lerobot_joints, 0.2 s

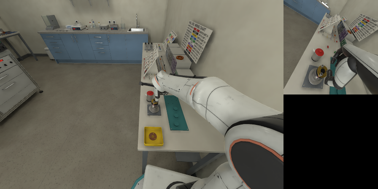R joints -24 0 118 -45 36 45, 589 183 142, 5 1 -100, 100 -8 5, 15, tips 24 41 154, 25 93 156, 9 61 105, -14 57 93, -31 56 84. Torso joints 459. Camera 21 175 682, 72 17 -68, 23 -97 0
{"j1.pos": -24.0, "j2.pos": -0.4, "j3.pos": 118.2, "j4.pos": -44.5, "j5.pos": 35.6, "j6.pos": 45.4, "grip.pos": 11, "thumb_x.pos": 24.1, "thumb_y.pos": 41.2, "thumb_z.pos": 154.2, "index_x.pos": 24.7, "index_y.pos": 92.8, "index_z.pos": 156.4, "middle_x.pos": 9.2, "middle_y.pos": 61.4, "middle_z.pos": 105.1, "ring_x.pos": -13.8, "ring_y.pos": 57.4, "ring_z.pos": 93.4, "little_x.pos": -30.6, "little_y.pos": 55.9, "little_z.pos": 84.0, "t1.pos": 459.5}

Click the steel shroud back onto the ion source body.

{"j1.pos": -27.0, "j2.pos": 5.6, "j3.pos": 109.3, "j4.pos": -50.6, "j5.pos": 46.0, "j6.pos": 52.9, "grip.pos": 11, "thumb_x.pos": 23.5, "thumb_y.pos": 40.8, "thumb_z.pos": 154.3, "index_x.pos": 24.4, "index_y.pos": 93.0, "index_z.pos": 156.2, "middle_x.pos": 9.2, "middle_y.pos": 61.5, "middle_z.pos": 105.2, "ring_x.pos": -13.8, "ring_y.pos": 57.5, "ring_z.pos": 93.2, "little_x.pos": -30.5, "little_y.pos": 55.8, "little_z.pos": 83.9, "t1.pos": 459.4}
